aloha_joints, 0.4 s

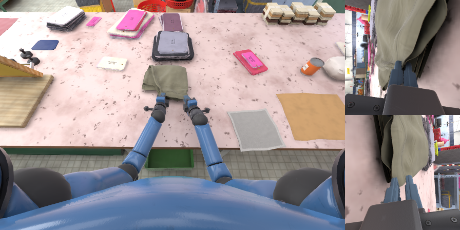R joints -13 0 93 4 -24 -91, 625 -85 68, 90 24 -38, 38 3 92, 14. L joints -20 8 79 -38 -24 -46, 665 60 50, 93 -7 -37, -37 -2 -93, 6. Torso joints 624. Base. Head 0 60. Camera 97 0 784, 50 0 -87, 0 -100 0
[-0.352, 0.142, 1.380, -0.655, -0.424, -0.805, 0.06, -0.223, -0.004, 1.615, 0.078, -0.427, -1.589, 0.15, 0.624, 0.000, 0.000, 0.000, 0.001, 1.050]

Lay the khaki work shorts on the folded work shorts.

[-0.352, 0.142, 1.379, -0.661, -0.422, -0.800, 0.00, -0.266, 0.035, 1.717, -0.149, -0.701, -1.393, 0.00, 0.624, 0.000, 0.000, 0.000, 0.001, 1.050]
